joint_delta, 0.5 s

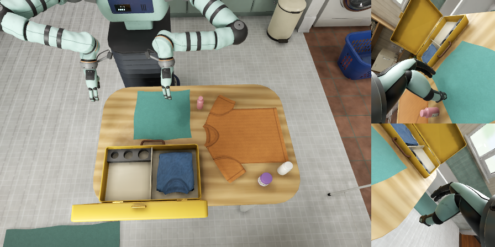R joints 95 63 -93 131 -160 93 -111, 450 -155 138, 0 -10 -100, 100 -1 0, 51, tips 13 8 105, 17 71 105, 4 71 105. L joints 68 58 -62 130 79 -114 118, 452 145 138, 0 9 -100, -100 1 0, 51, tips 13 -8 105, 17 -71 105, 4 -71 105. Torso joints 237. Base. Camera 1044 191 981, -46 2 -89, 4 100 1

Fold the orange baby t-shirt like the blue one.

R500500500501500500500501t500500500i501500501m500501500 L500500500501500500500501t500500500i500500500m500500500 B522622498
